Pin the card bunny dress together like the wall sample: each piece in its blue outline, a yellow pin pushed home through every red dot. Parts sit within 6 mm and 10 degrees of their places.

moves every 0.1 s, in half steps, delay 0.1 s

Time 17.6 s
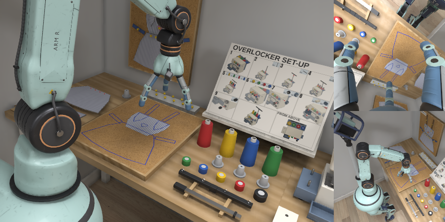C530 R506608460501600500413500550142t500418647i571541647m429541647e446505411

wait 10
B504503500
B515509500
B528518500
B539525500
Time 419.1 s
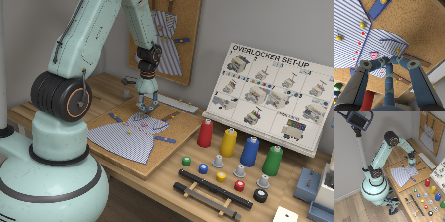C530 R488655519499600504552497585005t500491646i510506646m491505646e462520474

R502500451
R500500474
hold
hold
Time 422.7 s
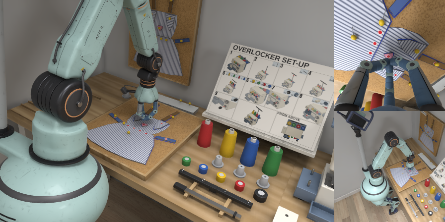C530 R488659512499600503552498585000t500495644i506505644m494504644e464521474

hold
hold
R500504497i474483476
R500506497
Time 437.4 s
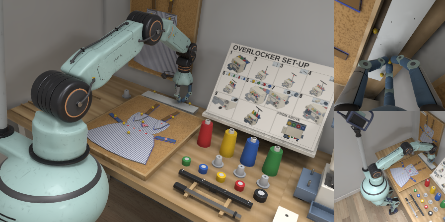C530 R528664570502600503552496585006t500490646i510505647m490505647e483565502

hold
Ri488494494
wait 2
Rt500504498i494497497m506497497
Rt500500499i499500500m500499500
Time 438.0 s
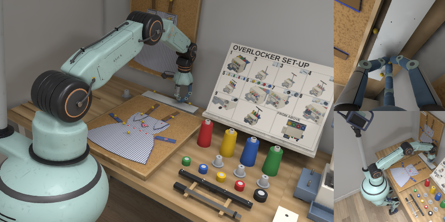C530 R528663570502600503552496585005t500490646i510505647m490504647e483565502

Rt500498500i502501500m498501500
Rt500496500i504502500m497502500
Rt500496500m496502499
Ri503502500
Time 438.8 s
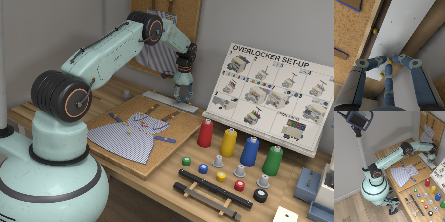C530 R528663570502600503552496585016t500484646i515508647m486507647e483565502

hold
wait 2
Rt500504501i494498500m505498500
hold
Rt500504501i494497500m505497500
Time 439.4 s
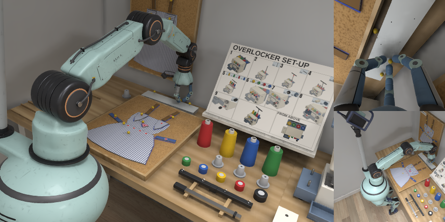C530 R528663570502600503552496585013t500486647i513507647m487507647e483565502

Rt500506500i494497500m505497500
Rt500506499i499499499m501500499
Rt500506499
Rt500503498i493496496m507496496
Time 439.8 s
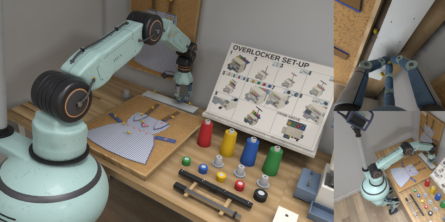C530 R528663570502600503552496585007t500491647i510506648m489506648e483565502

Rt500505497i488493494m511493495
Rm511493495
Ri489495495
Ri489496495m510496495
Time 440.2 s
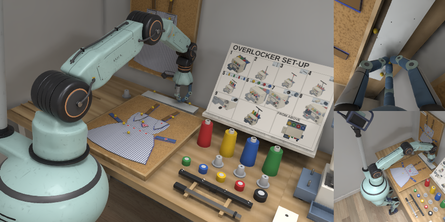C530 R528663570502600503552496585004t500491647i510504647m490505647e483565502

Rt500506497
hold
hold
R501498498
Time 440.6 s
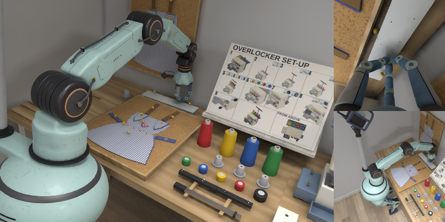C530 R528663570502600503552496585004t500491647i510504648m490505647e483565502

R501494498
R500488500
R500482500
R500476500
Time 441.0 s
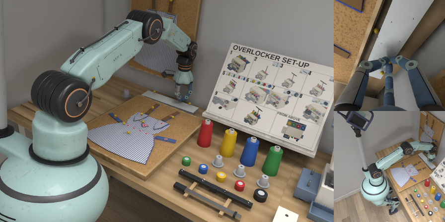C530 R528661570502600503552496585004t500491647i510505648m490505647e483564501

R500474500
R500480500
R500490500i489497494
R500496500
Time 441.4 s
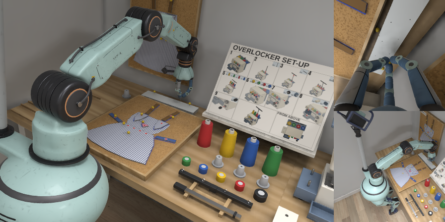C530 R528657570502600503552496585004t500491647i509505648m490505647e482562501

hold
hold
hold
R490490480
R481482455501500498500
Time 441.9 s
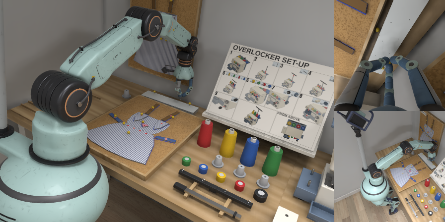C530 R528656570502600503552496585004t500491647i509505647m490505647e482559500

R469484428
R463496411502500497500
R459500403502500497500
R457502401500500497500
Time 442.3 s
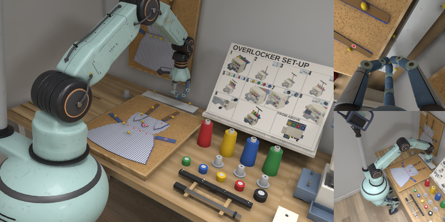C530 R521654554504600506552493585004t500491647i509505647m490505647e477540490

R457502399500500497500
R457502399501500498500
R459502403501500498500
R460504408500500497500
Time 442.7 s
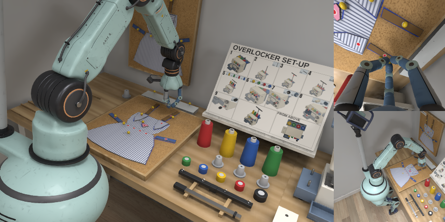C530 R512654532507600507552490585004t500491647i509505647m490505647e471527479

R467502424500500497500
R477502447
R488502473
R496500492
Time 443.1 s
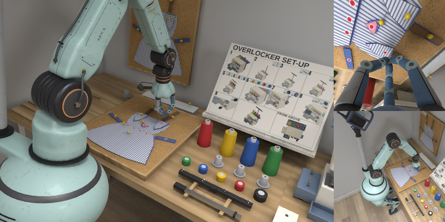C530 R506655517508599508551489585004t500491647i509505647m490505647e468522473

hold
Rt500504498i489497495m511497495
hold
hold
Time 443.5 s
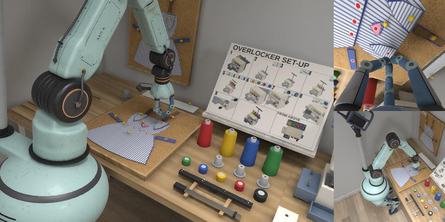C530 R506655517508599508551489585004t500491647i509505647m490505647e468522473

R503508500
R504514498
R502516497
R501512498
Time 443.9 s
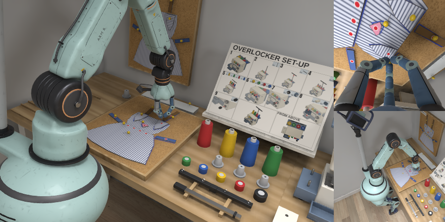C530 R506657517508599507551489585004t500491647i509505648m490506647e469523474

R500508500
R500506500
hold
hold
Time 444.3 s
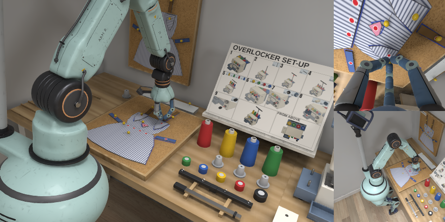C530 R506658517508599508551489585004t500491647i509505648m490506647e470524475

Ri488498495
hold
hold
Ri488497494
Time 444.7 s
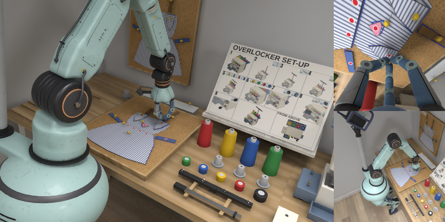C530 R506658517508599508551489585004t500491647i509506648m490506647e470524475

R500502500
hold
R500502500
R500500500
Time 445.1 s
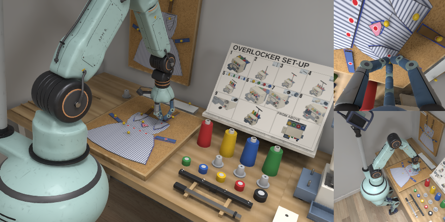C530 R506659517508599508551489585004t500492646i509506648m490506647e470524475

hold
Rt500503498
hold
hold
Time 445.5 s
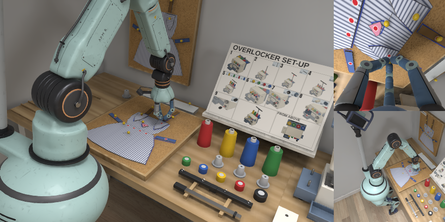C530 R506659517508599508551489585004t500491646i509505648m490506647e470524475

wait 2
R499500502t500503499
R499502502m512496494
hold
R500500500
